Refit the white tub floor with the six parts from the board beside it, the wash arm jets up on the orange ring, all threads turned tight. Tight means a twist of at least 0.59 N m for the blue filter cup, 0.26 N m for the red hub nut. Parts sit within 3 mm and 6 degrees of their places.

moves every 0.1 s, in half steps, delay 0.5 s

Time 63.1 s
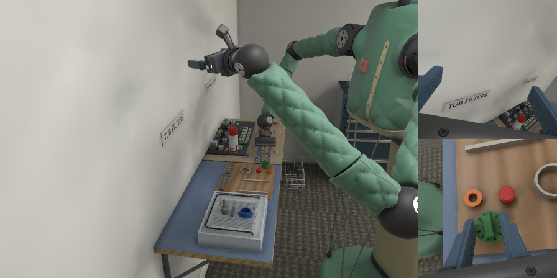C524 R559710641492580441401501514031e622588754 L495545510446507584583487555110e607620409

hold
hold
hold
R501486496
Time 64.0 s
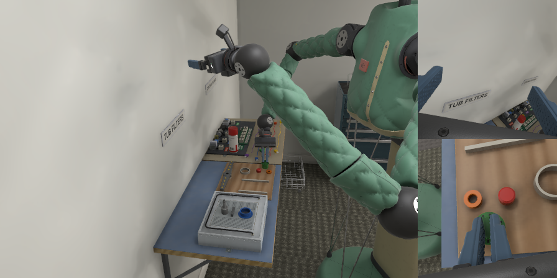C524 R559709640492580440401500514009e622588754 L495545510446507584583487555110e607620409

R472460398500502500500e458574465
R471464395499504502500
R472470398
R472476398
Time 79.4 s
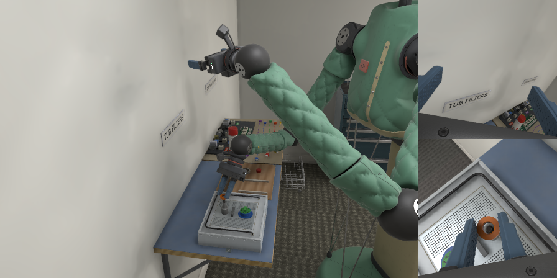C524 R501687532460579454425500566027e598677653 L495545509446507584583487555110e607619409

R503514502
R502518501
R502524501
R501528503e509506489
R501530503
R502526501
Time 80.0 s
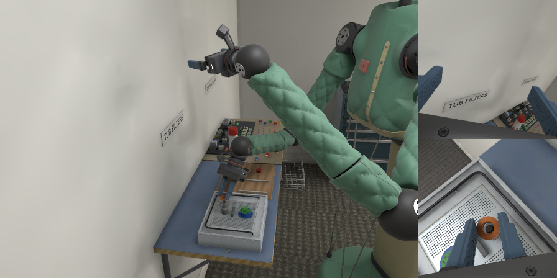C524 R501688532460579454425500566027e599678653 L495545509446507584583487555110e607620409

R502516501
R502508504
hold
hold
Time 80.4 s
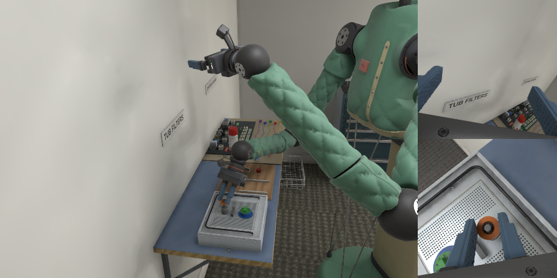C524 R501695532460579454425501566027e602679653 L495545509446507584583487555110e607619409

hold
R502502501500500500513
hold
hold
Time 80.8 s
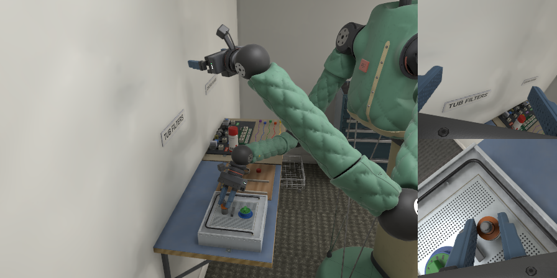C524 R501698531460579454425500566027e602679653 L496545509446507584583487555110e607619409

hold
hold
hold
hold
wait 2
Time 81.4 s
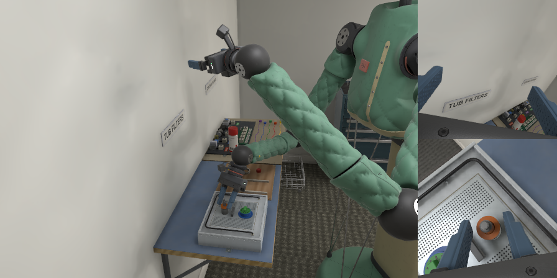C524 R501699532460579454425500566040e603680653 L495545509446507584583487555110e607620409

R504488508
R511480517
R516472537500496500500
R522466558499492502500
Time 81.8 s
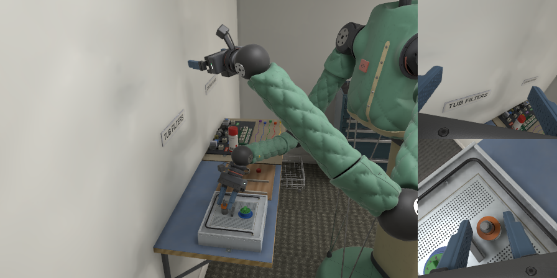C524 R501698531460579454425500566040e603680653 L496545509446507584583487555110e607619409

R518472579499490502500
R513484593498488499524
R509492604497484501500
R508498601499484502500
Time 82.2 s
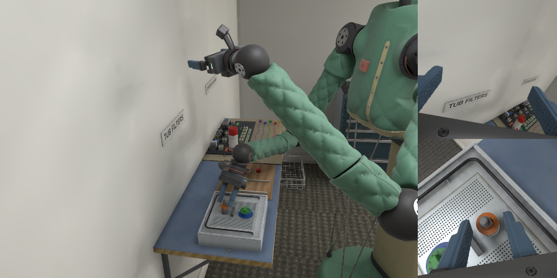C524 R503696534460579454424500566040e603679654 L495545509446507584583487555110e607619409

R507500603499484502500e514462588
R506500600498484499500
R506504604500486500500
R504504603499486502500
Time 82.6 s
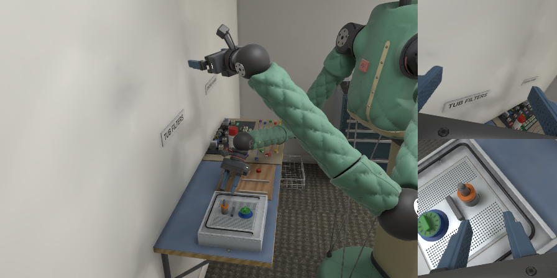C524 R506691552464578450419500559040e605675672 L496545509446507584583487555110e607619409

R506508604497484501500
R504508603497484501500
R505510601500486500500
R506512600500486500500
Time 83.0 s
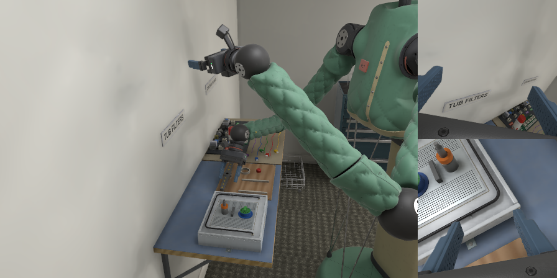C524 R507692574470578445413500549064e610666693 L495545509446507584583487555110e607620409

R505514594499486502500e517458547
R506518593499486502500e518466538
R505522580500486500500
R504526570500488500500
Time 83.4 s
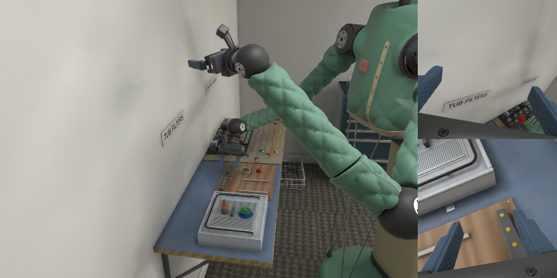C524 R508694597475577441408500539064e614654713 L495545510446507584583487555110e607620409

R504524548500492500500
R504518527500494500500
R503508509
hold
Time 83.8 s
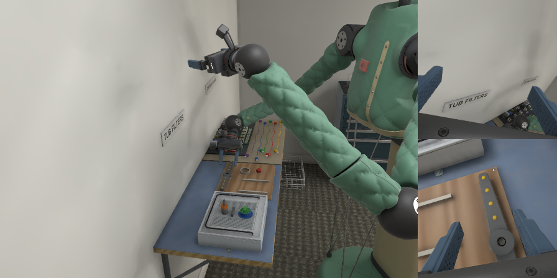C524 R509699619482576438404500527064e621641727 L495545510446507584583487555110e607620409

hold
hold
hold
hold
